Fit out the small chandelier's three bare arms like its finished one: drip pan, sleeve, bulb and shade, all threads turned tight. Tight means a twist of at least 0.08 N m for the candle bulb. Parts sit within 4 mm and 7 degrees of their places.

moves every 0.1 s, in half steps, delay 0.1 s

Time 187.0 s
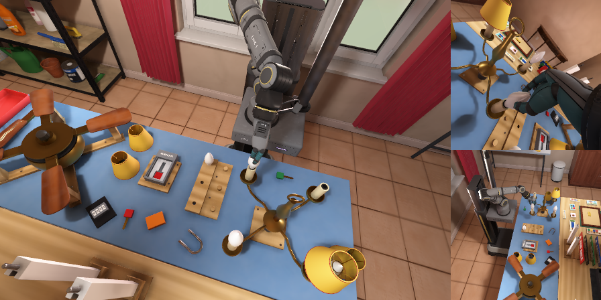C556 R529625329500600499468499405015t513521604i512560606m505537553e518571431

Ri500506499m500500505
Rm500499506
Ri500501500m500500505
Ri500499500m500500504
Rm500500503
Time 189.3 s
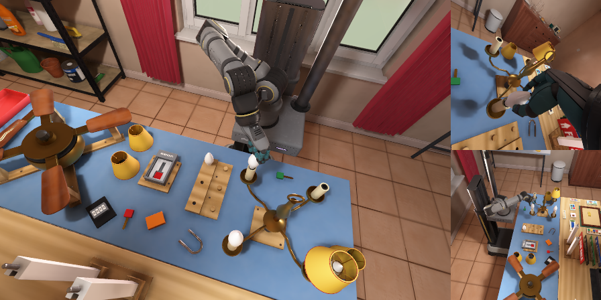C556 R528626329500600500549500413021t513516604i513562605m505536562e494593425

R500500498500522500500t500504500i500497500
R500500500500536500500t501507498i501493498m500500498
R498500500500556500500t501510497i502488496m500500497
R498500500500574500500t501511496i501487496
R498500500500586500500t501512497i502485496m500500497
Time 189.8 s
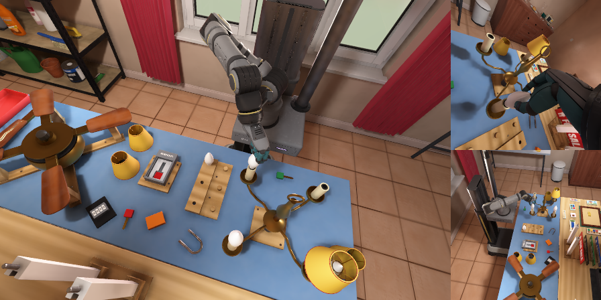C556 R529626329500600500528500404011t513524603i514558605m505536560e501586430

R498502500500590500500m500500497
R498502500500582500500
R498502500500568500500i501485496m500500497e568448497
R498502500500544500500t500510497
R498502500500524500500m500500498
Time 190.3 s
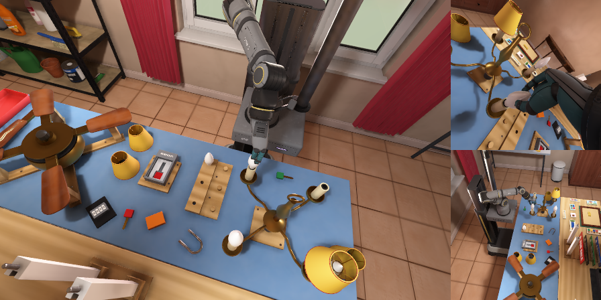C556 R529625329500600500474500403010t513525603i514558605m505536556e517573431

hold
R496502501m500501498
hold
hold
R498500500500500500500
hold
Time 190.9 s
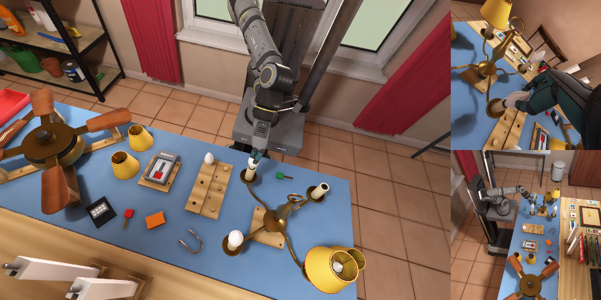C556 R529625329500600499468499405010t513525603i514558605m505537553e518572431

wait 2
R498500500500490500500t500506499i500491498
R496502501500474500500t500501500i500498500
R496502501502448500500t500499500i500501500
R496502501502426500500t500499500i501501500
R496502501500408500500t499498500i500502500
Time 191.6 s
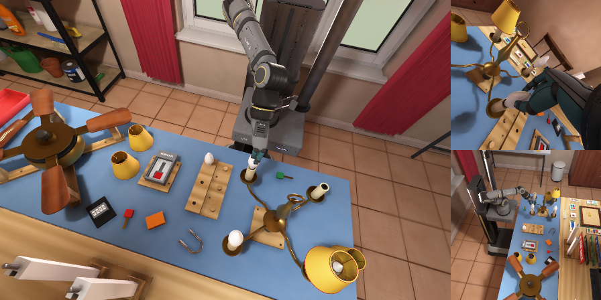C556 R529625329500600500490500401013t514523604i513560605m505537553e510577432

R498502500500404500500t499497500
R500502500500410500500i500502500
R500502498500426500500
R500500498500450500500
R500500498t500498500i500499500m500499502
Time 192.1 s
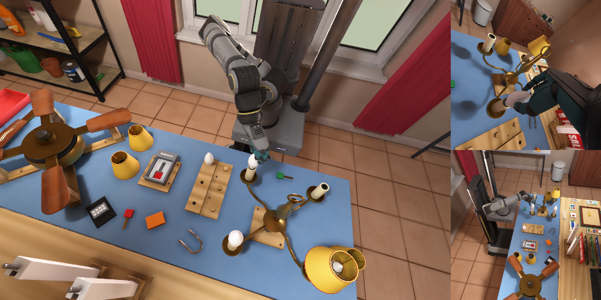C556 R528626329500600500545499411017t513521604i513563605m505537553e494593426

Rt500497501i500499500m500500505
Rt500496501m500499506
Rm500499506
Rm500500505
R500500498500502500500t500506500i500495500
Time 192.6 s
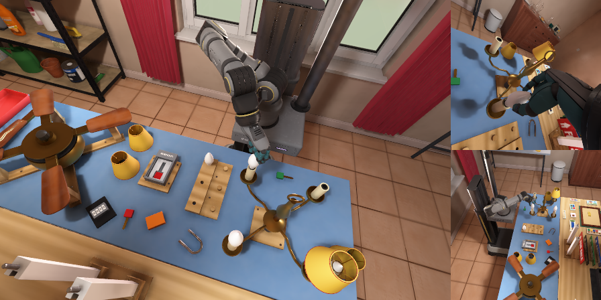C556 R528626329500600500549500413019t513517605i513562605m505536561e493594425

R500500498500504500500
R500500500500514500500i500495500
R500500500500528500500t500505500i500501500
R500500500500548500500t500502499i500496499
R498500500500566500500t501507498i501490498m500500499
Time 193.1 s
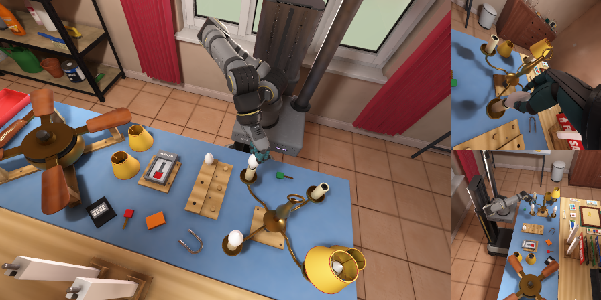C556 R528626329500600500537500407013t513523605i513560606m505537562e496591427

R500500498500580500500t501509497i501486496m500500497
R498500498500588500500t501507498i501488497
R498502498500586500500t501508498i501488497m500500497
R498502500500576500500t501510497i501487496m500500497
R498502500500556500500t502512497i501486496
